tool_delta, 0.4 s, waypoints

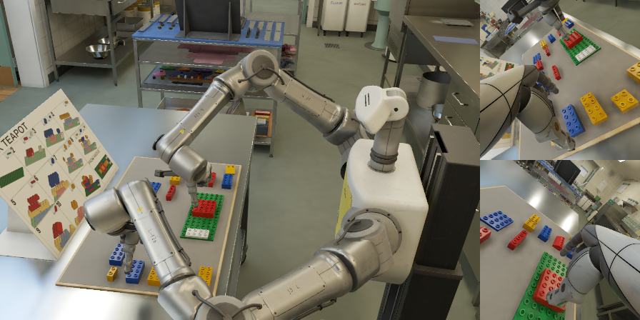R -102 777 1145, 4 98 18, 13 -19 97, 49, tips 11 7 134, 16 97 136, 7 47 80, -11 43 71. L -230 773 864, 0 100 0, -8 0 -100, 63, tips 10 3 134, 16 -105 136, 7 -47 80, -11 -44 71. Base. Camera 1702, 2 50 87, 100 -3 0

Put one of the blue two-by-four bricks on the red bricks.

R540612521514501495487t500511500i500488500m500500498r500500498 L500498524500500499499t499500500i500500500m499500500r500500500 B500500500
